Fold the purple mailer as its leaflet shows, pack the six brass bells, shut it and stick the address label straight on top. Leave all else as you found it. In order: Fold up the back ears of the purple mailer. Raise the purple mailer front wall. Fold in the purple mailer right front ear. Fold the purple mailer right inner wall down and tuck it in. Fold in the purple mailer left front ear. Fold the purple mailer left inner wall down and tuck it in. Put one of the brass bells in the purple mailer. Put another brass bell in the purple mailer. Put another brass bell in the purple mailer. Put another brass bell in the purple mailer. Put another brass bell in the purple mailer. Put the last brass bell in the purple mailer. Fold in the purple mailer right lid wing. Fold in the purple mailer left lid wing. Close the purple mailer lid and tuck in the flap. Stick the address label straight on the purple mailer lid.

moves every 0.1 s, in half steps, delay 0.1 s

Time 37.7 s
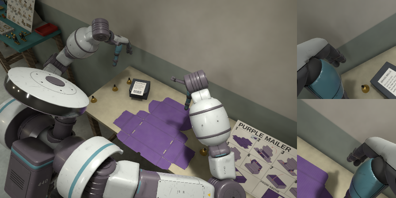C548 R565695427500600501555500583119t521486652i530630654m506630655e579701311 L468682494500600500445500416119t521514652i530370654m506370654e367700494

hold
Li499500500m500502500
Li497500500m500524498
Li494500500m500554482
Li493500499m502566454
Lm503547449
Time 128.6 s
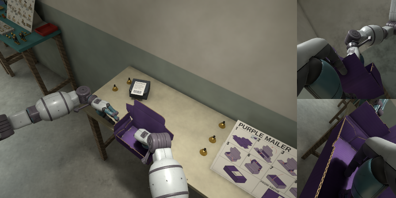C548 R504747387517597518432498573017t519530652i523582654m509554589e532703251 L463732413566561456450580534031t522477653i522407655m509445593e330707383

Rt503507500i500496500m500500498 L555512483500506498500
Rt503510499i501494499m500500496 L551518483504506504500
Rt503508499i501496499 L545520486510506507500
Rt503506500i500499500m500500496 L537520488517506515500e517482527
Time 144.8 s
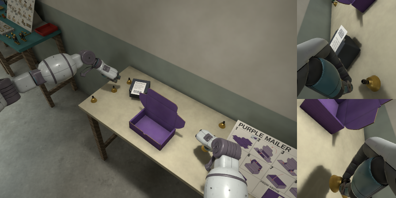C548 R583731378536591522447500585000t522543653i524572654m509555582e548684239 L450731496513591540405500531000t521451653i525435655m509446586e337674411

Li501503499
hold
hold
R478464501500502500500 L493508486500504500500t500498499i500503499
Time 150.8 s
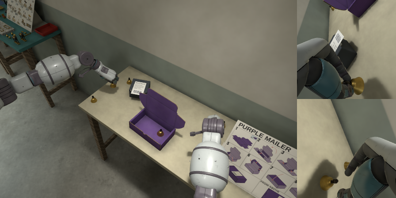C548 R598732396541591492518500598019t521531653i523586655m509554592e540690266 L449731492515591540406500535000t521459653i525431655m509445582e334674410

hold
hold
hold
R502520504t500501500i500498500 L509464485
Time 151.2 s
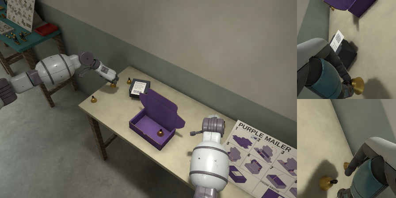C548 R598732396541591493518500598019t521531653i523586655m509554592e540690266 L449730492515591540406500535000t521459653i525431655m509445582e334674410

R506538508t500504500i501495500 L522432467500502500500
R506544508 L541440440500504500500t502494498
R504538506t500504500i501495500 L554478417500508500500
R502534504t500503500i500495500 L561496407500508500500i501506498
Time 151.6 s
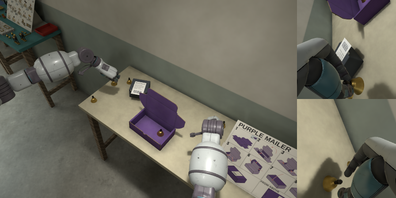C548 R599738397541591492518500598014t522534653i523582655m509554592e538691268 L453721485515590540407500536000t521458653i525431655m509445582e332671411

R502526502t500503500i500495500 L561496409500508500500
R500514500t499503500i500495500 L561498407498508500500t500495499i500505499e516510501
Rt500504500i501495500e504498496 L563500407498508500500e522510501
Rt500504500i501495500 L565498408500508500500t501494499
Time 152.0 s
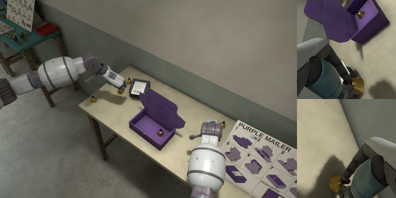C548 R600743398541591492518500598007t522537653i524576655m509554592e537692269 L466720466517591539409500541000t522458653i525431655m509445582e334674410

Rt500504500i500500499 L567496412500508500500t501495499
Rt500504500i500501500 L572500414498508500500
Rt500499500i500499500 L576500420498508498500i501505498
Rt501502499i501494499 L580498422498508498500
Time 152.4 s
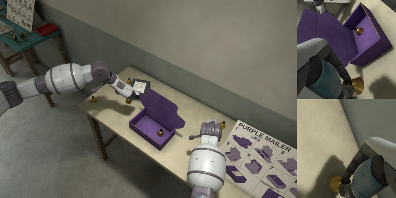C548 R599743397541591492518500598002t521542653i524575655m509554592e537692269 L482720445519591537411500546000t522458653i524431655m509445582e345679410

Rt501504499i501492498m500500497 L580500422500508500500
Rm500499496 L580502422500508500500
Rt501505499m500500496 L576510428500508500500
Rm500500496 L555538449500506500500
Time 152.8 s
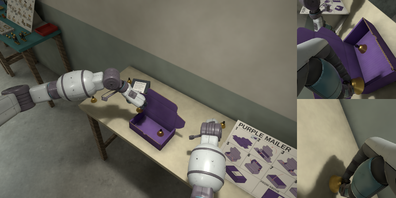C548 R600743398541591493518500598001t521541653i524571654m509554590e537692269 L497720431521591536414500551000t522458653i525431655m509445582e355683409

Rt501505499i501495499 L531566472e521526485
Rt500506498i501494498m500500497 L509584489t501494498
R500500500t500507498i501493498m500501497 L500580500t501493498i501507498m500500499
R500492500t500509498i501492498m500500497 L498562502t501492498i501508498m500500498
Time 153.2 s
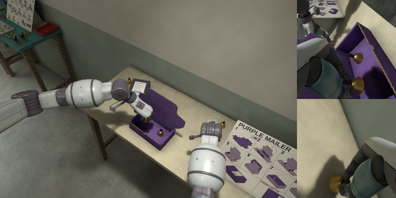C548 R600743398541591493518500598000t522542653i524570654m509554586e537692269 L505732423522591536415500553000t522458653i525431655m509445582e362688406

R500476500t501509498m500500497 L500538500t501491498i501509497
R502446500i501492498m500500497 L500516498t501490497i502510496m500500498
R500426500t501505498i501495498m500501497 Lt501493498i501506498
R498444500t501504499 Lt501495499i501504499
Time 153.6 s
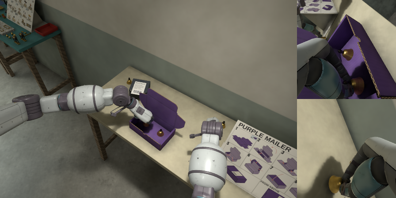C548 R600738397541591493518500598000t521543653i524570655m509555582e539690268 L505741423522591536415500553000t522458653i525431655m509445580e362691404

Ri501496499 Lm500500501
R500502500 Lm500500502
Rm500500501
hold
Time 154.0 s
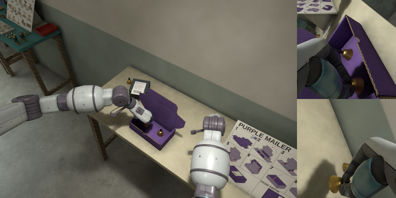C548 R599731397541591493518500598000t522542653i525570655m509556580e540688268 L505741423522591536415500553001t522459653i525431655m509445580e362691404

hold
R500498498
R500498498
hold
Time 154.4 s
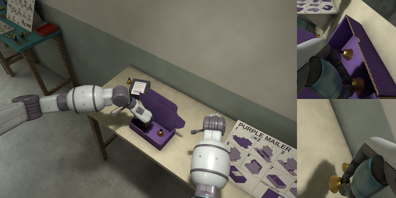C548 R600731397541591493518500598000t522542653i525570655m509556581e540688268 L505741423522591536415500553001t522459653i525431655m509445581e362691404

hold
R490460493500496500500 Lt500497499i500502499
R475426481500492500500 L502498500t500499500i500500501
R452434457500486500500 L502496498t500501500i500499500
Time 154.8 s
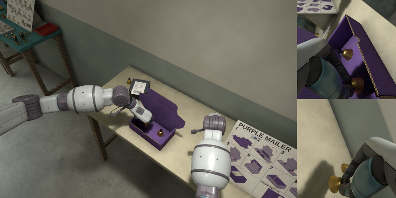C548 R598726396542591493516500599000t522542653i525570655m509556581e541688267 L505741423522591536415500553001t521459653i525431655m509445581e362691404

R426476432498478500500t501506499i501494498 L502496496
R419498416498476500500t501507498i501493497m500500499 L500480498t500501500i500499499
R419498414500474502500t501508498i501492497m500500498e510502387 L500454500t500501500
R419500414500474502500t501510497i501491497e510492389 L498424502t500505500i499494500m500500501
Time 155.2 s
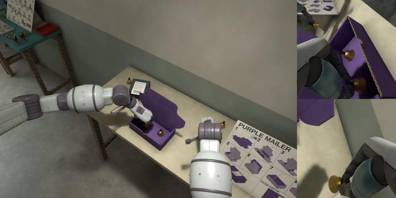C548 R584720383543590500502500600000t522543653i525570654m509556581e544689250 L505738423522591536415500553003t521460654i525429655m509445581e362691404

R416504418498474502500t501511497i501490497 L490406505500498500500t500508500i498490500m500501506
R407504443498472502500 L469404522498488500500t500510500i498488500m500503506
R401502475498468502500t502510497 L444420539496478500500i499490500m500502505
R401502521498468502500 L425438550494472500500t500503500m500501504
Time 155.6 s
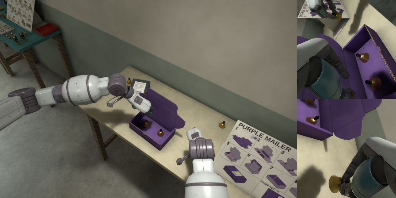C548 R563720369542590510479499598000t521543653i524570655m509556579e545687228 L499718427520591537411501546018t521470654i523417655m509447587e357683409

R409502559498472502500 L419444556492470500500
R416500579498474502500 L417446558492468500500t500499500m500500503
R420500582498474502500t501506498i501493498m500500499 L423448560494468500500m500499503
R422498580500474502500t501505498i501495498 L444454571494466500500
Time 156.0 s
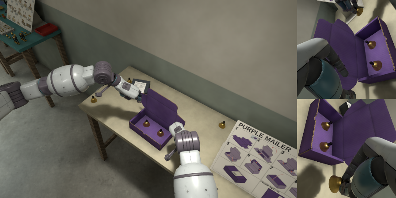C548 R545720384539591516460501592000t522543653i524570655m509556579e543690242 L482706439512593536403503525020t521470654i523414655m509447591e342677411

R420498580502474500500t501504499i501496499m500500501 L472460584492464500500
R422502580500474500500t501506498i501495498m500500501 L513476593492464500500m499499501
R422502580500474500500t501505499i500496499 L545490598494464500500e571494516
R424502580500476502500t501506498i501495498 L563500599496466500500
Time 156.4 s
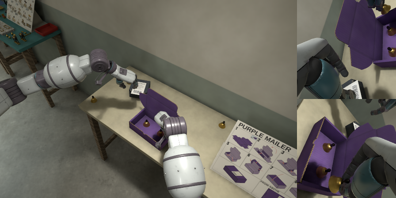C548 R530720399536591523446501584000t522542653i525570655m509556579e541692255 L480700455504595532400504502020t521470654i523414655m509446592e344675412

R428510576500478502500t501507498i501493498 L565500599496468500500
R447534555502484500500t501508498i501492497 L549510600496466498500
R468566530502490500500t501509498i501491497m500500499 L525524603496464498500
R489584511t502511497i502490496 L493542597498464500500
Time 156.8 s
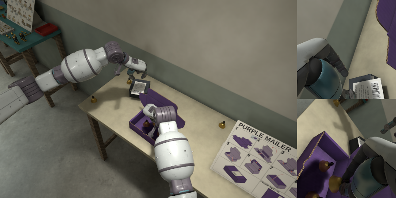C548 R517728413532591527434501575000t522543653i525569654m509556579e534695271 L491704478496596526403503474020t521470654i523414655m508446593e367673415

R498580502i502490497 L469550590498466500500
R502562498 L450560585498468498500
R500538498 L446562583498468498500
R498516500t501509498i501491497 L444562583496468500500
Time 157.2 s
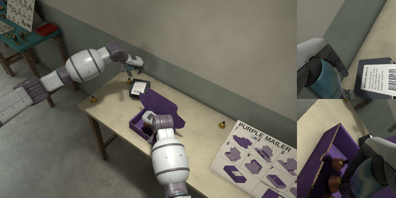C548 R517740414532591528434500575000t522543653i525569655m509556579e531699270 L483713494491597521411502454020t521470654i523414655m508446593e369675414

Rt501505499i500495498 L448564579496470500500e510500499
R502502500t501504499i500497499m500500501 L459572562498476500500
Rm500500502 L470576542500484500500
L485554519502492500500
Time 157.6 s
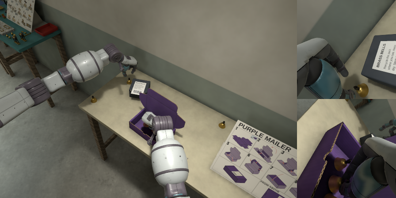C548 R516741414532591528434500575000t522542653i524570655m509556579e531699270 L473727509487598515422500438020t521470654i523414655m508446593e371675414

R500498500m500500502
L502500500
hold
Rt500503499i500497499 L502506500t500497500i500502500
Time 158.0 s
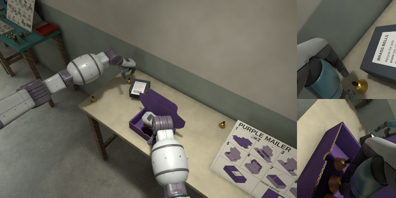C548 R516741414532591528434500575000t522543653i524570655m509555581e531699270 L472731510487598516423500436020t521470654i523414655m508446593e372677413

Rt500501500i500499500 L505518510t500494500i500505500
R500496500t500499500i500501500 L507534518i500505500
R500492500 L507540516t500495500i500505500
R502484500t500499500i500501500 L505536512t500495500i500505500
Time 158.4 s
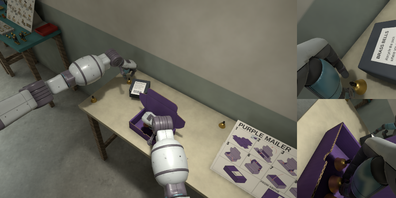C548 R516741413532591528434500575001t522541653i524571655m509556581e531699270 L473736512487598516423500436012t521464654i523418655m508446593e375677412

R500464500t500499500i500501500 L504530506t500495500i501505500
R500442498t500497500i499503500 L500526502t500495500i501506500
R506420492500502500500t500493500i499508500m500500502 L498516500t500495500i501505500
R517414481500508502500t500491500i499511500m500498505 Lt500495500i500505500
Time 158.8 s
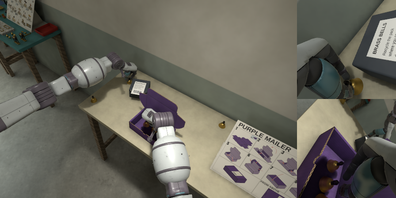C548 R517730413532590528434500575006t522538653i524575655m509555582e534696270 L473743514487598516423500436003t522458654i524425655m508446593e379679411

R540436458502518504500t500491500i499511500m500500504 Lt500499500i500501500
R561472435502528506500t500495500i499507500m500497506 Lt500495498i500505498m500500499
R574496420502534506500t500498500m500498505 Lt500494498i501506498m501500496
R578496418504536506500m500499504 Lt500493498i501507498
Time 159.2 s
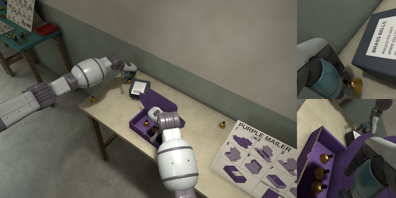C548 R526721403533591525446497584018t521530653i523585655m509553588e537694263 L473743514487598516423500436001t521457653i524426655m508445592e378679411

R576498420504536506500m500501502 Lt501493498m500500496
R576498420504536506500m499501502 Lm500500497
R576500422504536506500 Lt501493498i501507498m500500497
R576500428504536504500m500501502 Lt501492498m500500497
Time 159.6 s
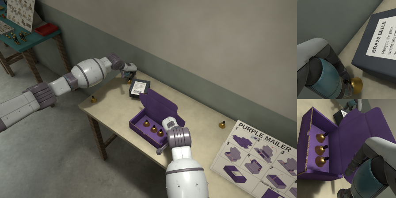C548 R542720385535592519470492595019t521530653i523586655m509553591e539696244 L473743514487598516423501436000t521456653i524428655m509445587e378679411

R577500450504536504500 Lt501491498i501508498m500500496
R579498478504538506500m500501501 Lt501490497i501509497
R581500520504538506500 Lt501490497i502510497m500500497
R581500554504538504500e492512569 L500500502t501489497i502511497m500499497
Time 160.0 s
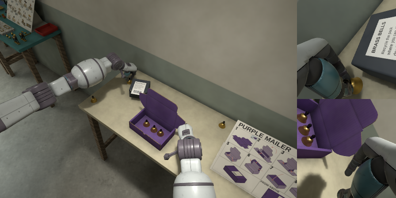C548 R559720376535593513497487599019t521530653i523586655m509554593e539696233 L473742513487598516423501436000t521455653i524428655m509445583e378679411

R578500574502536504500 L502492502t501490497i502509497m500499497
R578498582504536504500 L500476502t501494498i501506498
R580500582504536504500 L500446500t500495499i500504499
R582502580504536502500 L500424500t501495499m500500501
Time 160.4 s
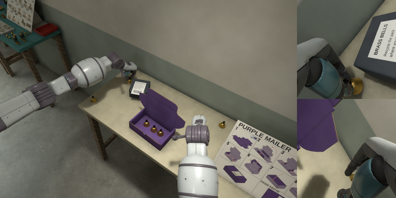C548 R576720391533594506523485596019t521530653i523586655m508554593e537698250 L473739514487598516423500436000t521456653i525428655m509444580e378679411

R586504574506536502500 L500442500i501505498
R590510569506536502500
R594516565504536504500 Li501506498
R596514565506536502500 Li500505499
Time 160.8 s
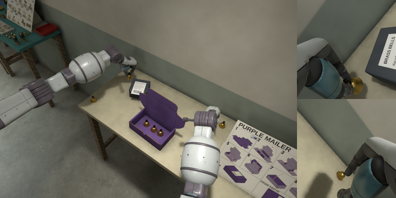C548 R597723406529596500551484584019t521530653i523586655m508554593e532694277 L473730513487598516423500436000t521456653i525428654m509444581e376676413

R595512563506536502500e488444607 Lm500501501
R591516559504534502500
R575530548504528500500
R550550535504520500500
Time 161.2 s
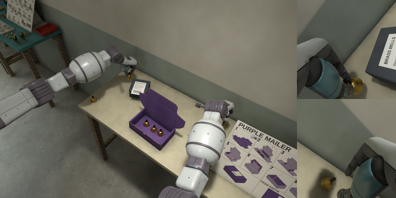C548 R614726416526597496569485571019t521530653i523586655m508554593e531684295 L474730514487598516423500436000t521456653i524428655m509445582e376676413

R525540519502510498500
R509512510
hold
hold
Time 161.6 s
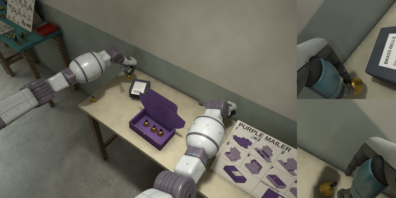C548 R619732420526596495574484566019t521530653i523586655m508554593e528677306 L474730514487598516423500436000t521456653i524428655m509445582e376676413

hold
hold
R500502502
R500502502
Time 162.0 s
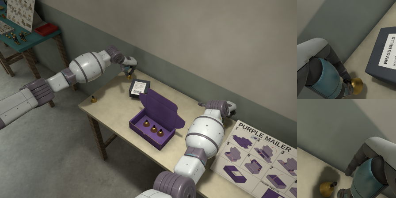C548 R619732420526596495573483566019t521530653i523586655m508554593e527677305 L474730514487598516423500436000t521456653i524428655m509445582e376676413

hold
hold
hold
R498524506t500503500i500496500 L505458490500504500500
R499546510t500505500i501495500 L515420475500510500500e483474515
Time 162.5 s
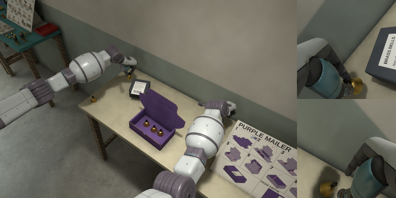C548 R619732420526596495573483566019t521530653i523586655m508554593e527677306 L474730514487598516423500436000t521456653i524428655m509445582e376676413

R496550508i501495500 L529412450500518500500i501506498
R498534504t500504500i501495500 L542434428498526500500t501493498i501507498m500499499
R500522500t500504500i500495500 L551450413498530500500t501492497i501508497m500499498
R502508500i500495500 L553448411498532500500t501491497i501509497
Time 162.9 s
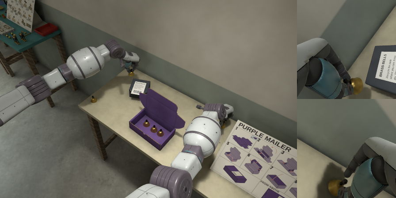C548 R618742421526596495573484566011t522536653i524579655m508554593e524676310 L481714502490598518414501448000t521456653i524428655m509445581e372673415

R500500500t499504500i500495500 L551448409498532502500t501490497i502510497m500500498
Rt500504500i501495500 L545450407498532502500t502488497i502511497
Rt500504500i501495500 L525458401498534500500
Rt500504500i501495500 L500468396498536500500e456502502
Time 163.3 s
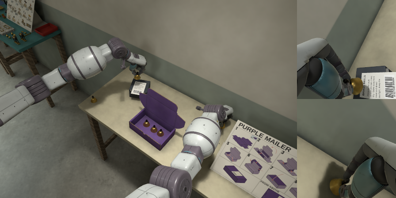C548 R618742421526596495573483566003t521540653i524573655m508554593e524676310 L491704483493598521405500469000t521455653i525429655m509444579e370673415

Rt500504500i501495500 L469482398498536500500
Rt500501499i500497499 L447492401496534500500
Rt501505498i501493497m500500498 L437498403496534500500
Rt501510497i501490496m500499496 L439502403496534500500
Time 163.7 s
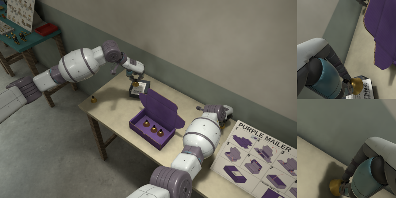C548 R618742421526596495573483566000t521542653i525571656m508554593e525676310 L486700464498597522400500491000t521455653i525429655m509444579e359674414

Rt501512497i501490497 L457512400496536500500
Rm500500496 L481524397496538500500
Ri502490497m500500496 L515538403496536502500
R502498500i502489496m500500496 L541546412498534502500
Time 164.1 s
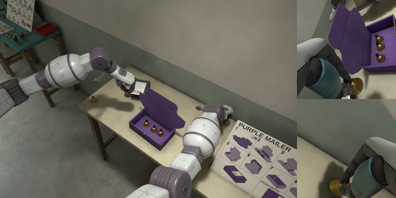C548 R618742421526596495573483566000t521543653i524570655m508554589e525676310 L477702443504598522401501516000t521455653i525429655m509444579e345676412

R502490502t502511497m500500496 L560552417498534502500
R502474500 L564552419498532500500t502492497i501507497
R500446500m500500496 L562552421498530500500t501495498i500504498e555526489
R500428498 L556556425498528500500i500505498m500500501
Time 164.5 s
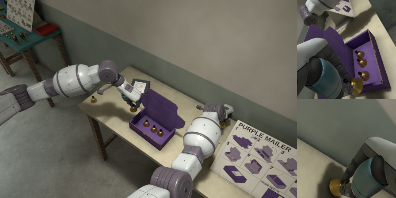C548 R618739421526596495573483566000t521543653i525569655m508554583e526677308 L490714424509598519409500542000t521455653i525429655m509444579e357684409

R500444498m500501497 L539568448500520500500
L521584473500512500500t501495499i501505499
R498502500 L508590492t501494499i501506499m500500501
Rt503511497m500501498 L502582500t501493498i501508498
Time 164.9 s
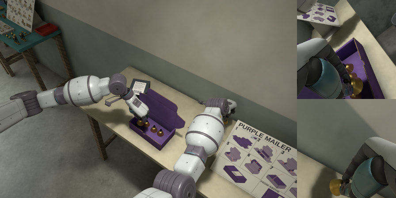C548 R618730421526596495573483566000t521543653i525569655m509555580e527676307 L497730414510598518415499553000t521456653i524428655m509444580e362690405

L498562500t501491497i501509497m500500499
L498536498t502490497i502509497
L500516500t502489497i502510497
Lt501492498i501506498
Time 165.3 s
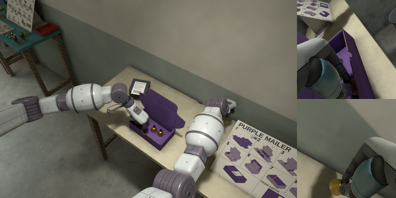C548 R618729421526596495573483566000t521543653i525569655m509556578e527676307 L497741414511598518415500553000t521456653i525429655m509444579e362694402

R500502502 Lt501495499i500504499
Lm500500501
Lm500500502
hold
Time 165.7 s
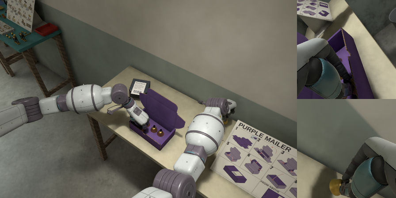C548 R618730421526596495573483566000t521543653i525569655m509556578e527676307 L497741414511598518415500553000t521456653i524428655m509444579e362694402

hold
R500498498
L500498500
hold
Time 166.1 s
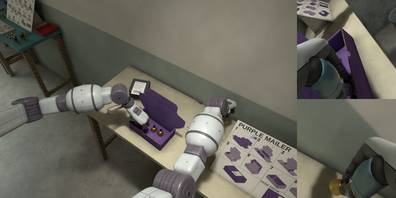C548 R618730421526596495573483566000t521543653i525569655m509556578e527676307 L497741414511598518415500553000t521456653i524428655m509444581e361694402

hold
hold
R487464491500494500500 Lt501496499i501504499
R471432478500488500500 L502498498t500499500i500501500
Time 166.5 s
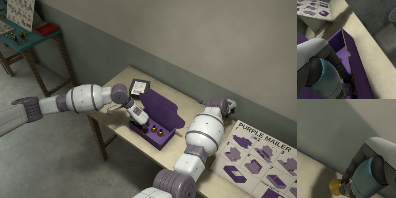C548 R618729421526596495573483566000t521543653i525569655m509556578e527676307 L497741414511598518415500553000t521456653i524428655m509444581e362694402

R444442457500476500500e527554406 Lt500501500i500499500
R417478442500466500500e522570387 L502496496
R404504433498462502500e516572379 L500490498t500501500i500499500
R402502435500462502500e512558387 L502474498t500501500i500499500
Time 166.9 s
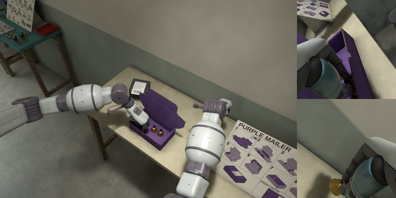C548 R602720410528596502557482581000t521543653i525569655m509556578e532691283 L498740413511598518415500553002t521457653i524427655m509444581e362693402

R404500435500462502500 L500448500t500503500i499497500
R404502433498462504500 L496428502t500506500i499494500m500500502
R408502429498462504500 L479420513500496500500t501509500i499491500m500499504
R412502425498460504500 L457428528500490500500t501510500i499490500m500501508
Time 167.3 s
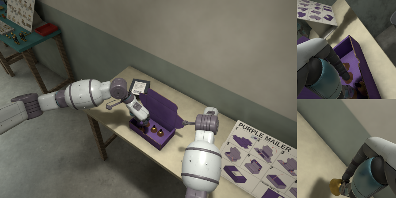C548 R585719399527596508536482591000t521543653i525569655m509556578e533698266 L497729414511598518415500553008t521461653i523423655m509444582e362690405

R416504418498460502500 L432460546498486500500t500507500m500500505
R420502418498460502500 L415488559498484500500
R420502422498460504500 L405508565498482500500m500500503
R418502430498462504500 L405506567500480500500m499500503e408472499
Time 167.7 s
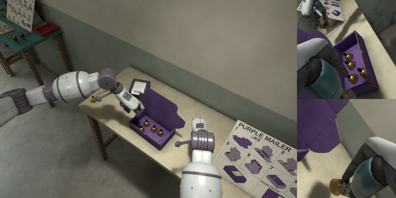C548 R568720383525596515509482598000t521543653i525569655m509556578e536700244 L482721424509598519410500544020t521470653i523414655m509444588e350685407

R415502454498462504500i501491497 L405508565500480502500
R413504487498460504500 L405506565500482502500m500500502
R411502523498460504500 L405508565500482500500
R408502547498460502500 L405508565500480500500
